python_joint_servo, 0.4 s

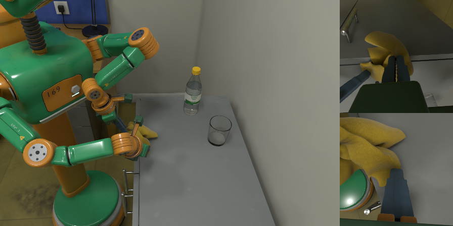R joints 65 0 -70 63 -92 72 -55, 358 125 17, -18 57 -80, 95 31 0, 0. L joints 115 13 -116 132 97 -80 -16, 255 117 54, 12 33 -94, -80 59 11, 2. Torso joints 727. Camera 761 -264 738, -45 57 -69, 76 65 5
right.servo_j([1.127, 0.007, -1.223, 1.095, -1.609, 1.253, -0.965])
right.gripper.move(0.000)
left.servo_j([2.012, 0.226, -2.024, 2.310, 1.701, -1.399, -0.277])
left.gripper.move(0.002)
torso.move(0.727)

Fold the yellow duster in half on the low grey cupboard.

right.servo_j([1.130, 0.004, -1.225, 1.071, -1.618, 1.244, -0.961])
left.servo_j([2.007, 0.254, -2.029, 2.294, 1.694, -1.392, -0.317])
left.gripper.move(0.000)
